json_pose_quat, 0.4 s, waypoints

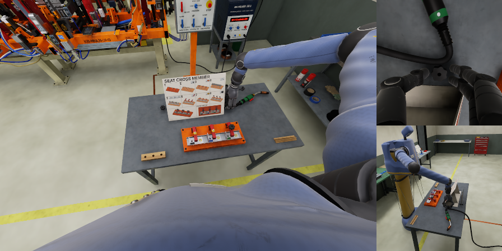R 777 -416 31, 0 1 -100, -100 0 0, 46, tips 0 -35 177, 15 34 178, -15 33 178. Base. Head -8 58. Camera 126 -18 843, 52 -7 -85, -14 -99 0
{"arm": {"position": [0.777, -0.416, 0.031], "rotation": [0.003, -0.707, 0.708, 0.002], "gripper": 0.046, "thumb": [0.000, -0.035, 0.177], "index": [0.015, 0.034, 0.178], "middle": [-0.015, 0.033, 0.178]}, "base": [0.000, 0.000, 0.000], "head": [-0.139, 1.013]}

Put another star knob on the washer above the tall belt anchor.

{"arm": {"position": [0.777, -0.416, 0.030], "gripper": 0.032, "thumb": [0.000, -0.027, 0.176], "index": [0.015, 0.026, 0.178], "middle": [-0.015, 0.024, 0.178]}}
